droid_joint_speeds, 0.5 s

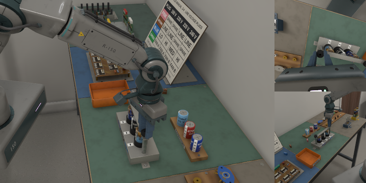R joints 35 37 45 97 -30 58 -22, 581 -37 970, 0 -1 -100, -66 75 0, 23. Torso joints 516. Base. Camera 620 -697 1592, -8 80 -59, 99 14 4

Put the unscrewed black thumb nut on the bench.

[0.25, 0.20, 0.43, 0.01, -0.33, 0.15, -1.67, 0.88, 0.000, 0.000, 0.000, 0.000]
